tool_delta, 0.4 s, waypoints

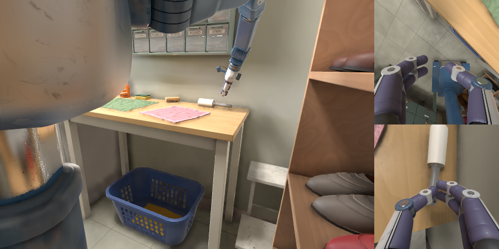R 205 124 1003, -17 87 47, 35 -39 85, 0, tips 0 -6 146, 12 7 147, -12 6 147. L -604 97 863, 0 100 0, 98 0 22, 31, tips 0 25 146, 12 -23 147, -12 -23 147. Camera 1019, 1 29 96, 100 -2 0

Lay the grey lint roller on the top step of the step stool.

R508502503500497502559t500465499i500532500m500532500 L500499500500500500501t500500500i500500500m500500500
